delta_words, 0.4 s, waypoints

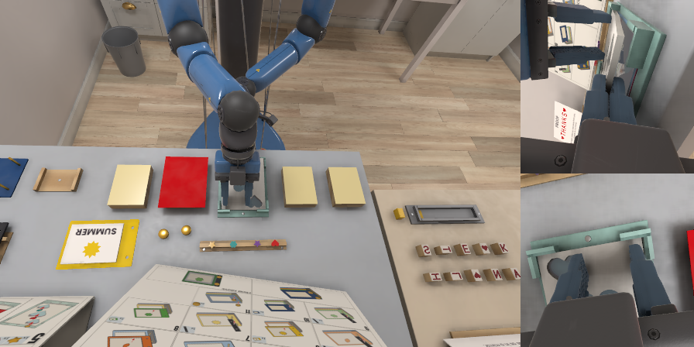R 0 568 240, 1 91 -41, -100 0 -4, 42. L 12 573 359, 4 12 -99, -1 99 12, 5. Base. Camera 1459, 9 87 48, 99 -10 0

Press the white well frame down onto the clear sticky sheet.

R down 4 away 1 tipaway 1 L right 0 tipaway 0 open 10 B500500500
